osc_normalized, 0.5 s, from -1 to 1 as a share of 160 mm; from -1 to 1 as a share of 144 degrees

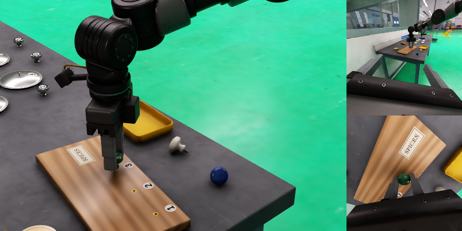R 647 -525 44, 0 0 -100, -79 -61 0, 31. L 442 82 206, 44 -89 -7, -87 -41 -26, 110. Camera 1110 163 586, -57 -66 -49, -75 66 0

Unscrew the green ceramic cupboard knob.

[-0.002, 0.000, 0.001, -0.001, -0.001, 0.179, 0.26, 0.000, 0.000, 0.000, 0.000, 0.000, 0.000, -1.00]
